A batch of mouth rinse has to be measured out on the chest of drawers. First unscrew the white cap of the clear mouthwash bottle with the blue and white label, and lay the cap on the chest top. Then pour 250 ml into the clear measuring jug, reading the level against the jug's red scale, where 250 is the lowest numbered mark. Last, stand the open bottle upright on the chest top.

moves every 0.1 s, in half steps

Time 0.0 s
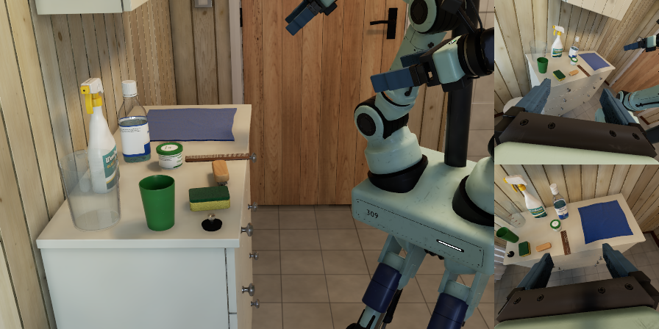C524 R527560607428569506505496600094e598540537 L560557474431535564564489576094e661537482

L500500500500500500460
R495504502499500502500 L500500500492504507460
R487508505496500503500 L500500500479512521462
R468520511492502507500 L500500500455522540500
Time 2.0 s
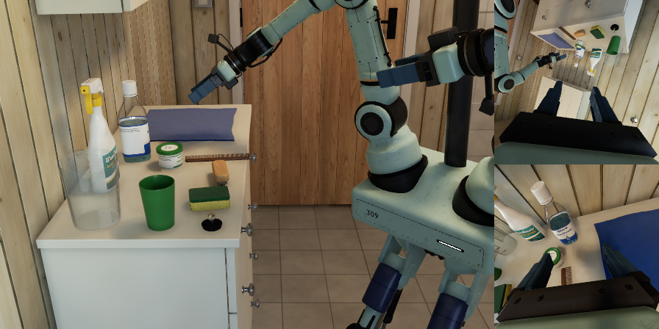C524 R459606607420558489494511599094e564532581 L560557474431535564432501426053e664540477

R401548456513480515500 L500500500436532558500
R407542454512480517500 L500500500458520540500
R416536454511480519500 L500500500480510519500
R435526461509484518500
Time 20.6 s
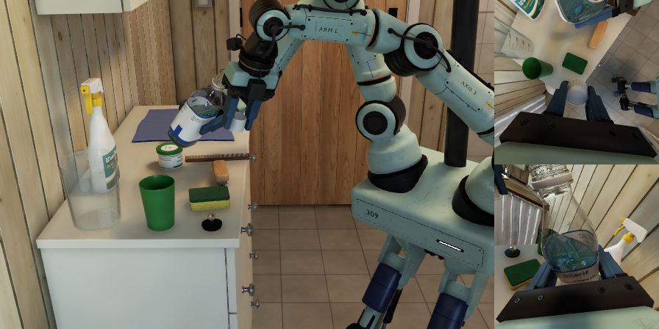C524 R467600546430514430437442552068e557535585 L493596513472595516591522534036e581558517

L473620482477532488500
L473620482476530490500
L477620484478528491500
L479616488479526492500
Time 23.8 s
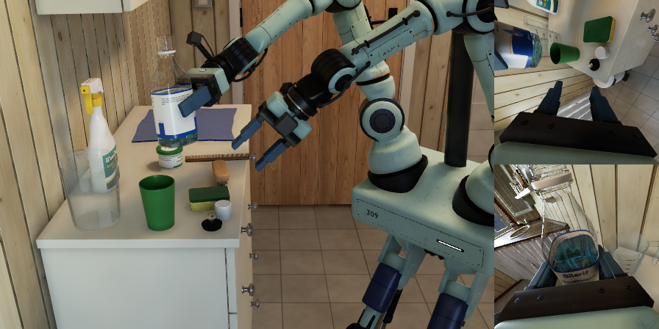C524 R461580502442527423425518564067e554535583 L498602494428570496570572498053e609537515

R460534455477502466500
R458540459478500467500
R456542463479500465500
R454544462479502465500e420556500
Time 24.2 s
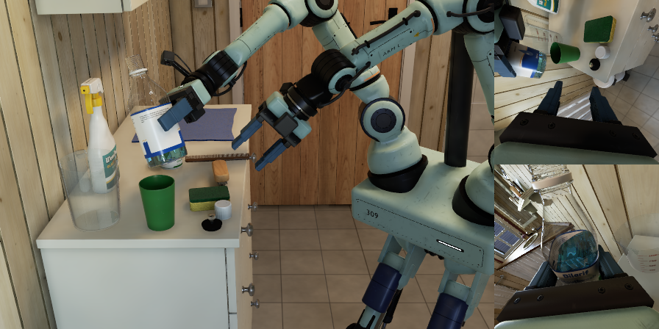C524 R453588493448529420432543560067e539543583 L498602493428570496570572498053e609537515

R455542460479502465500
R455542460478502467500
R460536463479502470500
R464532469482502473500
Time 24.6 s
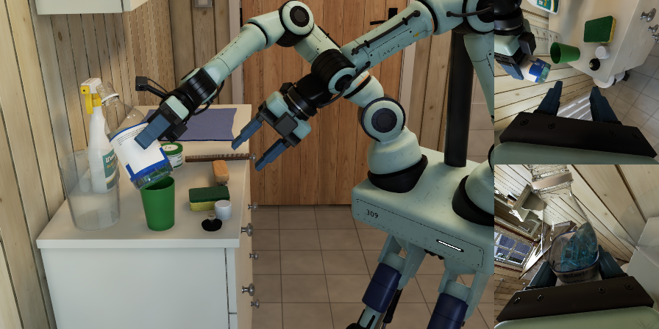C524 R444596486453529417445564554068e525554581 L498602493429570496570571498053e609537515

R476522477486500479500
R485516486491500487500
hold
R498502499
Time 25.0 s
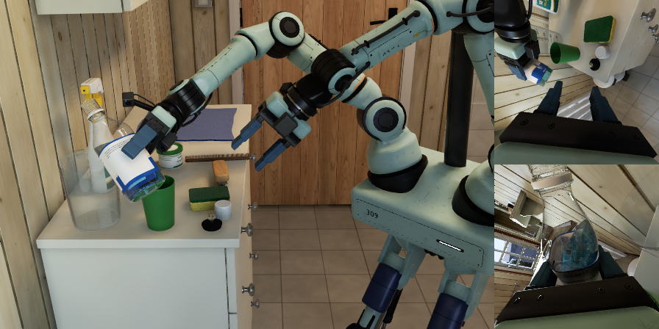C524 R440600482455528415452572549068e521559579 L498602493429570496570571498053e609537515

R500498500
hold
hold
R502498501498500499500
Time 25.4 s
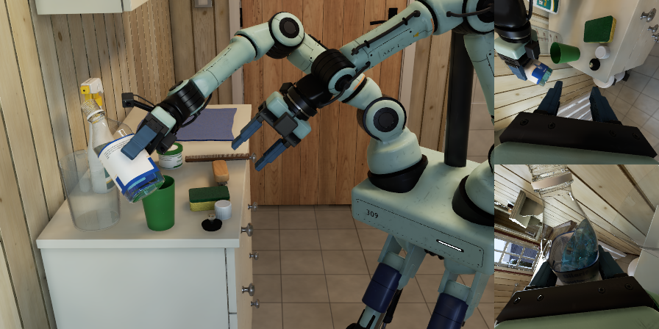C524 R440600482455528415452572549068e521559578 L498602493429570496570571498053e609537515

hold
R503500499497500496500
R507504495496502494500
R513506491491502487500
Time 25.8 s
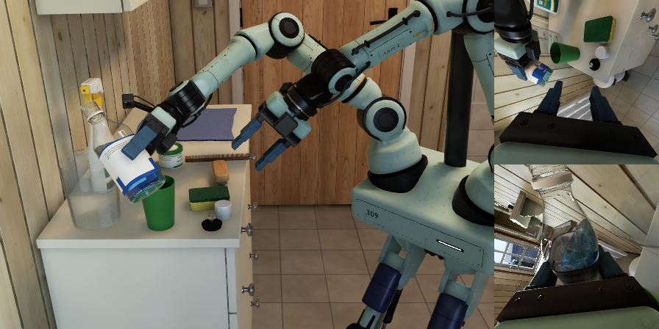C524 R441600482455528415453574549068e520559579 L498602493429570496570571498053e609537515

R520508487483500480500
R520510487478500473500
R518510487477500471500
R515506487475500470500
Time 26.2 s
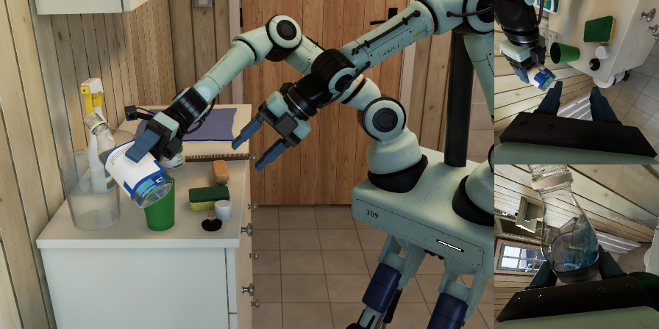C524 R444602480459524412466585539068e519561580 L498602494429570496570571498053e609537515

R514502489475500470500
R512498493478500473500
R510496494482500478500
R506496496485500481500
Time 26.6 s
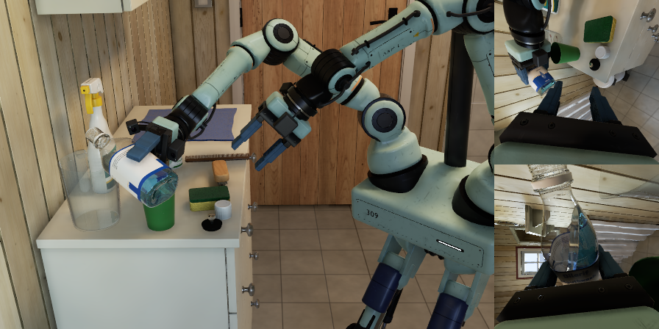C524 R446603478463518409482595526068e517563580 L498602493429570496570571498053e609537515

R504494497487500485500
R504492497487500485500
R503490499487500487500
R503488499487500487500
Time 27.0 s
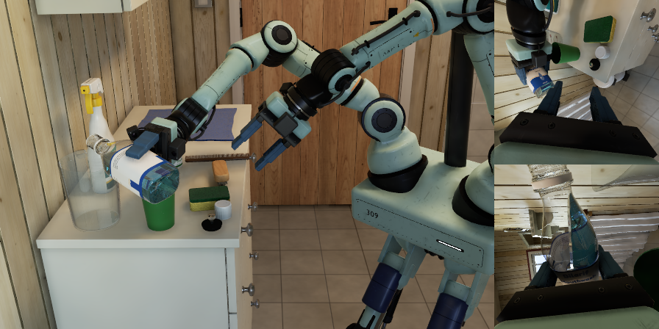C524 R447602477464514408492598518068e517565581 L498602493429570496570571498053e609537515

R501488498489500486500
R501486498489498486500
R500488500490500488500
R502488501493500492500
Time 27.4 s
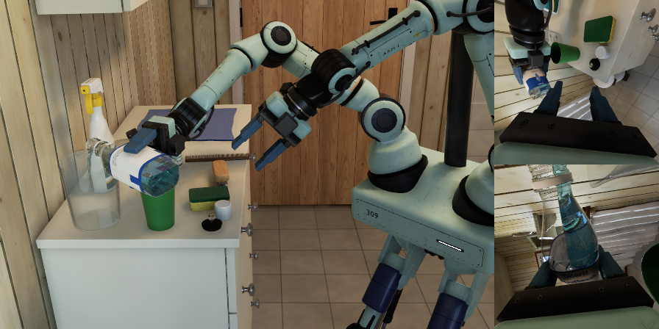C524 R447600477466511407501599511068e516565581 L498602493429570496570571498053e609537515

R502490501494500495500
R502490501496500496500
R500494500
R500494500498500499500
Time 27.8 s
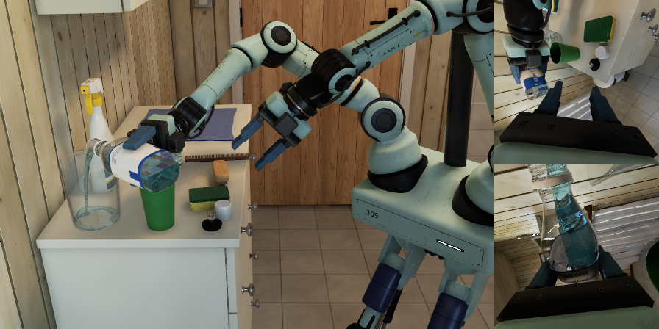C524 R447598477466509406504600508068e516565581 L498602493429570496570571498053e609537515

R500496500498500499500
R500496500
R500496500499500497500
hold
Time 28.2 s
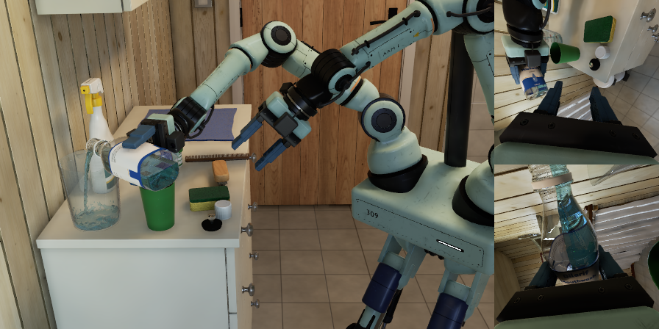C524 R447598477466509406505600507068e516565581 L498602493429570496570571498053e609537515

R500496500498500499500
R500496500498500499500
hold
R500496500498500499500
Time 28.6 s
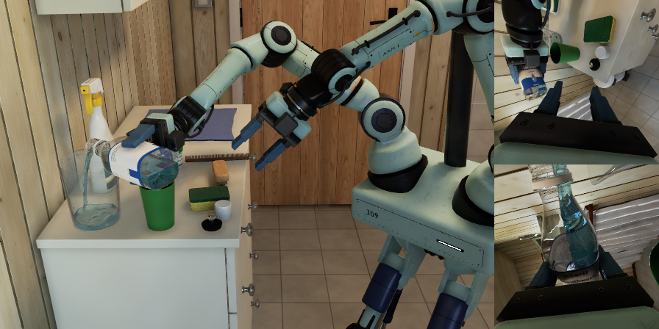C524 R447597477466508406506600507067e516565581 L498602493429570496570571498053e609537515

R500496500498500499500
R499496502496500498500
hold
R502496501499500497500
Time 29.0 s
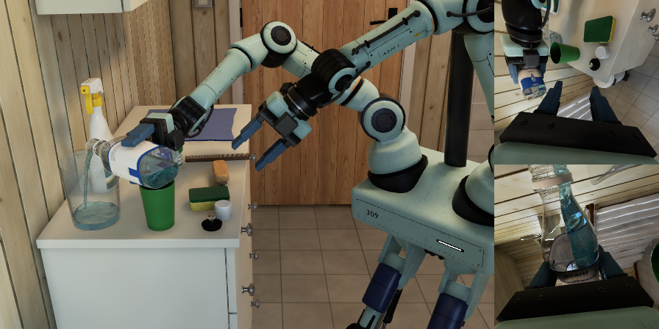C524 R447597477466507406507600505067e516565581 L498602493429570496570571498053e609537515

R502496501
R502496501498500499500
R500496500498500499500
hold
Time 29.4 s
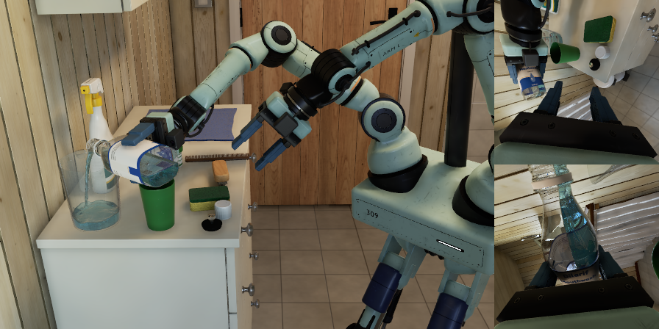C524 R447597477466507406508600505067e517565581 L498602493429570496570571498053e609537515

R500496500498500499500
R500496500498500499500
hold
R500498500
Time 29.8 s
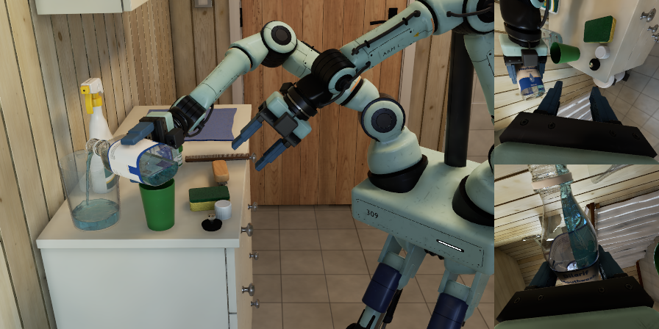C524 R447596477466507406509599504067e517565581 L498602493429570496570571498053e609537515

R500502500502500501500
R500506500504500504500
R503512499508500511500
R503514499509500513500
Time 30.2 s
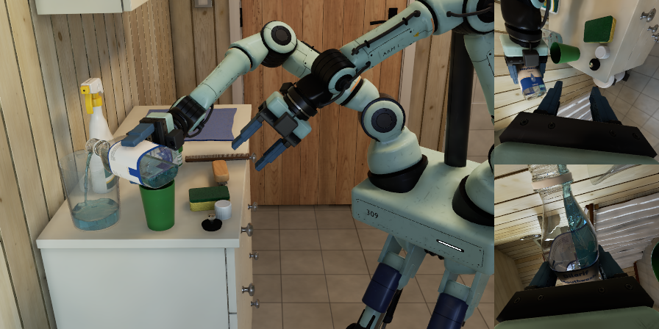C524 R447597477466508406506600507067e516565581 L498602493429570496570571498053e609537515

R503516499510500512500
R500512500508500511500
R500508500507500508500
R500504500505500507500
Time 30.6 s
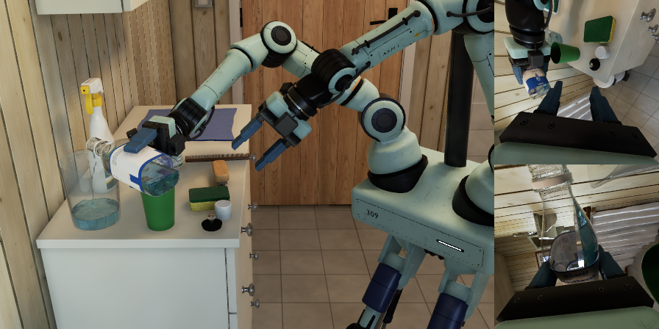C524 R447600477466511407499599512067e516565581 L498602493429570496570571498053e609537515

hold
hold
hold
hold
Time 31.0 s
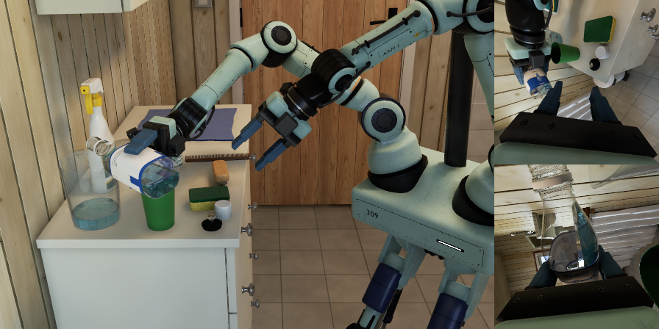C524 R447600477465512407497599514067e517565581 L498602493429570496570571498053e609537515

hold
hold
hold
hold
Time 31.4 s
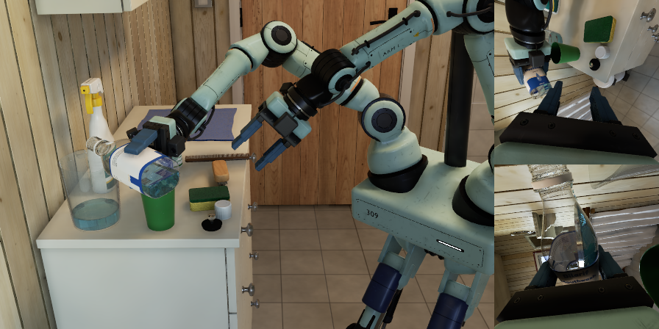C524 R447600477465512407497599514067e517565581 L498602493429570496570571498053e609537515

hold
hold
hold
hold
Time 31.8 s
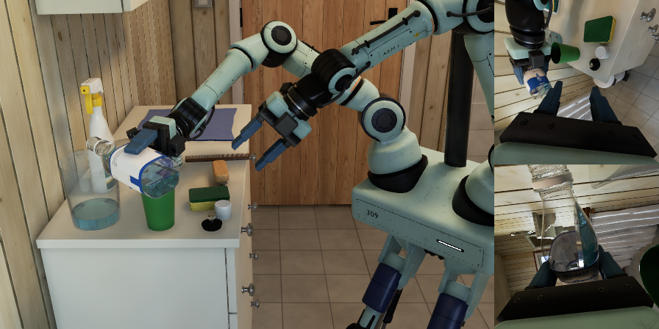C524 R447600477465512407497599514067e517565581 L498602493429570496570571498053e609537515

hold
hold
hold
R500494500496500496500
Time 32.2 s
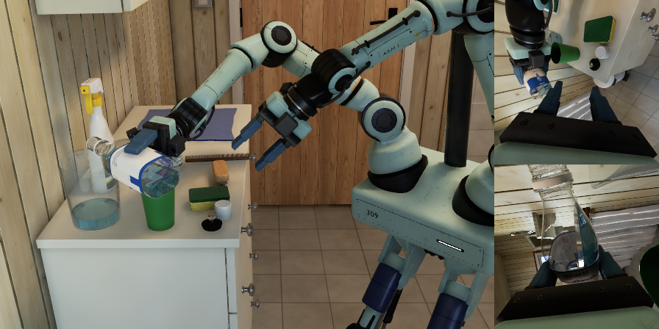C524 R447600477465512407497599514067e517565581 L498602493429570496570571498053e609537515

R500490500492500489500
R500486500488500488500
R502484501490500488500
R499484502492500489500
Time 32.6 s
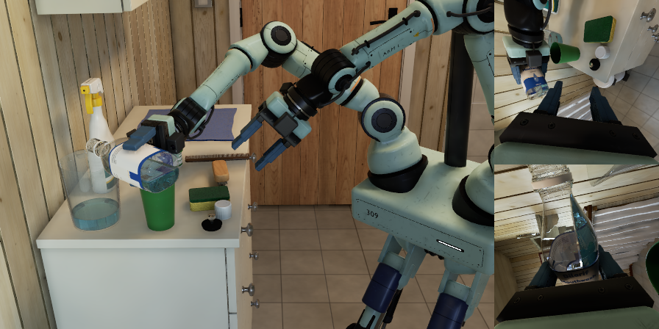C524 R447598477466509406504600508067e516565581 L498602493429570496570571498053e609537515

R499486502493500492500
R499490502494500495500
R500492500496500496500
hold
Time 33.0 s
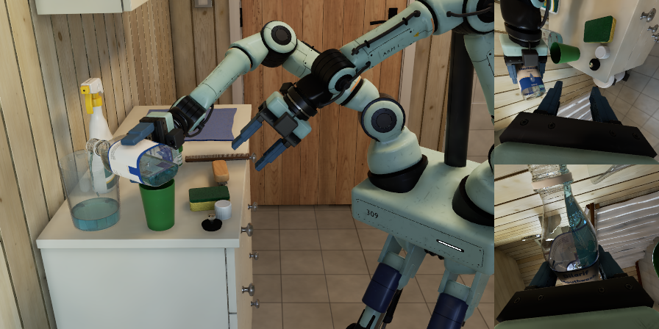C524 R447596477466507406509600504067e517565581 L498602493429570496570571498053e609537515

R500496500
R500498500498500499500
hold
R500498500
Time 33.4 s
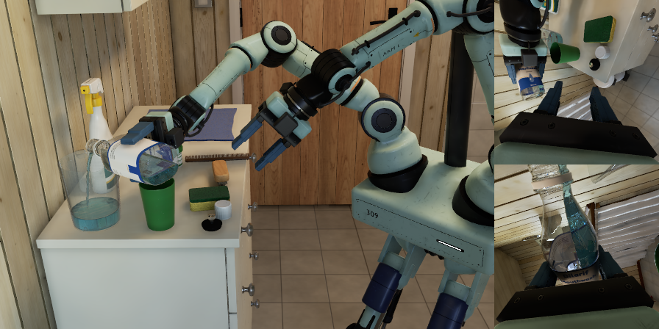C524 R447596477467506406510599503067e516565581 L498602493429570496570571498053e609537515

hold
hold
hold
R500498500498500499500
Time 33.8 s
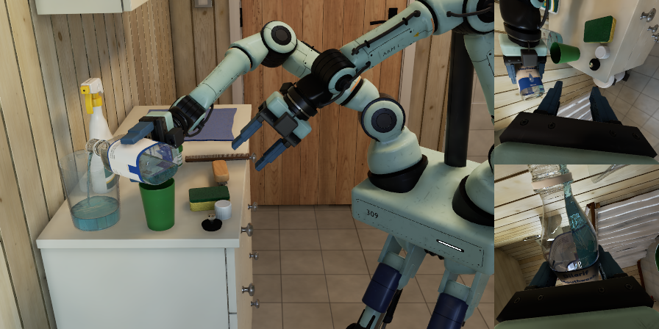C524 R447596477467506406510599503067e516565581 L498602493429570496570571498053e609537515

hold
R500500500502500501500
R500504500504500504500
R502510501507500508500
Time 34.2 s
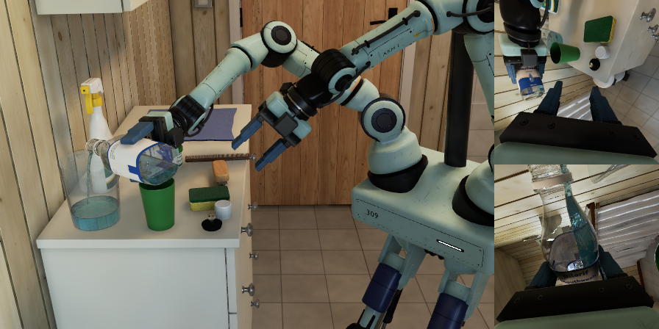C524 R447596477466507406509599504067e517565581 L498602493429570496570571498053e609537515

R503514499508500511500
R502512501508500511500
R500508500508500511500
R499508502511500514500
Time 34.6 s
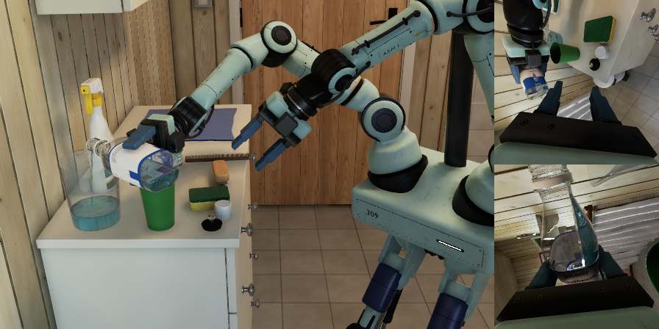C524 R447598477466510406503600509067e517565581 L498602493429570496570571498053e609537515

R497510501517500520500
R497514501521500526500
R496514503523500529500
R495514506525500530500
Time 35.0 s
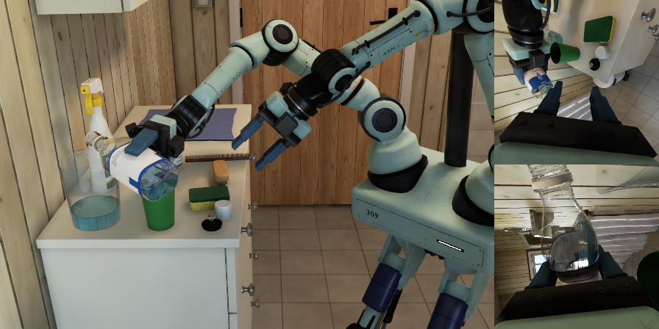C524 R446601478464516408488597521067e517564580 L498602493429570496570571498053e609537515

R491508509525500530500
R490500511524500532500
R490492515526500533500
R496484527526500533500
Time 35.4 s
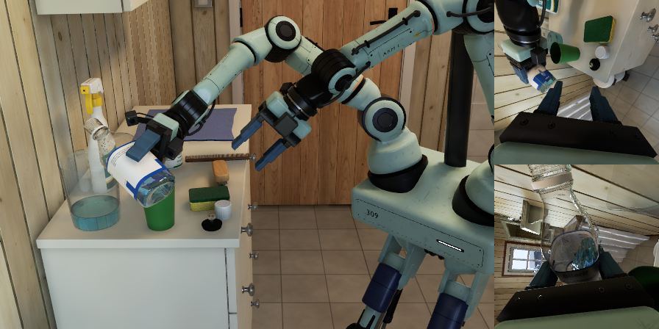C524 R444602480460523411468587537067e519561579 L498602493429570496570571498053e609537515

R502474537524500532500
R509464549524500532500
R515456556524498532500
R517452560524498532500
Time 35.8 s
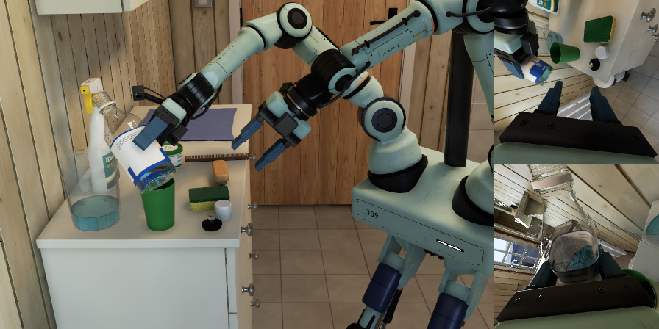C524 R446596488455528416451571550067e527553582 L498602493429570496570571498053e609537515

R518452563525498530500
R517456564525500530500
R515464570526500533500
R509484576524500532500
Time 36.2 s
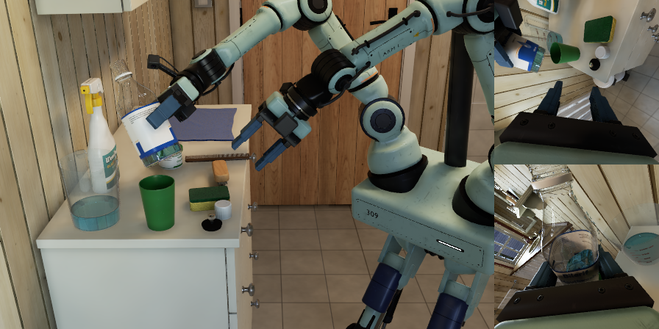C524 R449588500449532420438550560067e539543584 L498602493429570496570571498053e609537515

R503504584524498532500
R496526594524498532500
R493540599524498532500
R491552605524500532500
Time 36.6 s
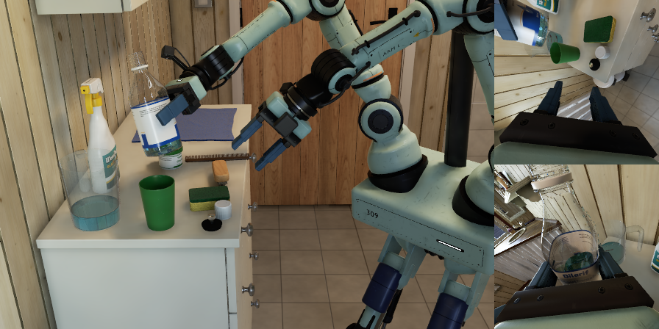C524 R449591517443533425429526566067e546539586 L498602493429570496570571498053e609537515

R491556600523500529500
R493564595521500526500
R497572583515500519500
R499584569510500512500
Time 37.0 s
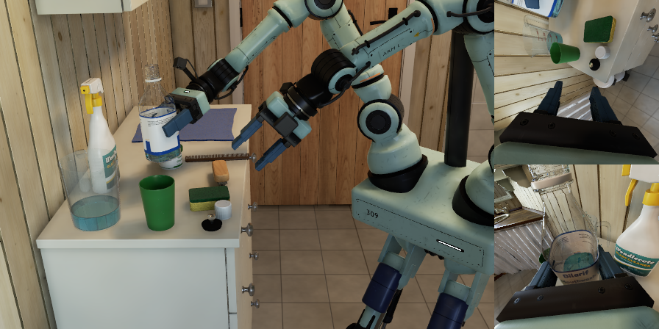C524 R448603535437533430427505568067e545540588 L498602493428570496570571498053e609537515

R502588555
R504586538
R501578525e460536527
R501562512
